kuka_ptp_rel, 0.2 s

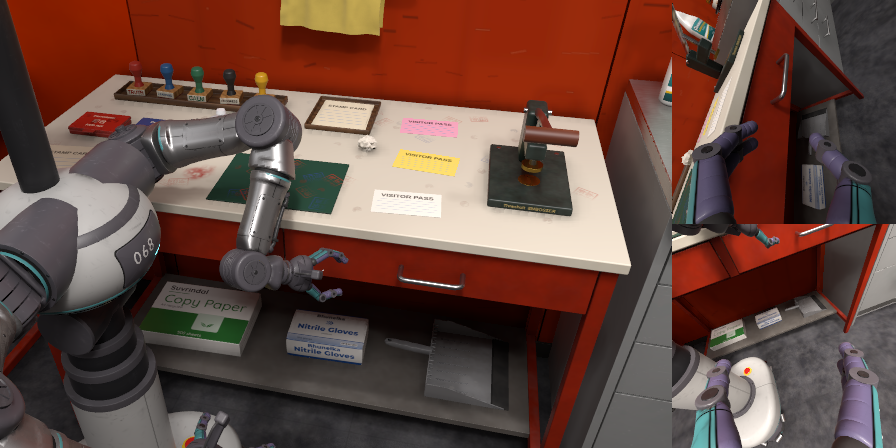R joints 126 54 11 110 24 -37 -36, 303 -164 52, 14 85 -51, 96 -25 -14, 83, tips 0 -50 96, 8 49 97, -8 49 97. L joints 111 8 45 117 55 100 0, 374 143 88, 71 58 -41, 1 -59 -81, 42, tips 0 27 97, 8 -26 96, -8 -26 96. Torso joints 148. Camera 542 -629 757, -18 79 -58, 98 22 0

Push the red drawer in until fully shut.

END
